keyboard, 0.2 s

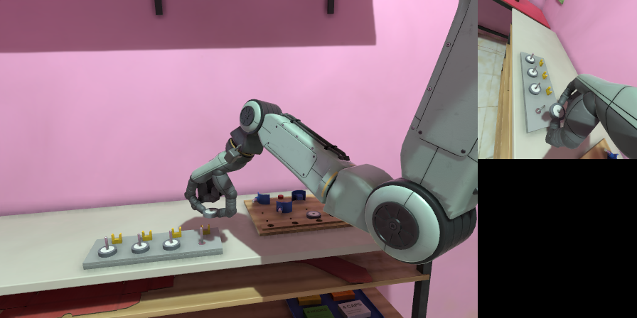R -74 301 704, 0 100 2, -85 -1 52, 20, tips 22 29 129, 23 83 130, 8 52 82, -13 49 74. Base. Camera 378, -1 23 97, 100 4 0

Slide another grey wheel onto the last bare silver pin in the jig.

> a17 f9 s12 q4 x2
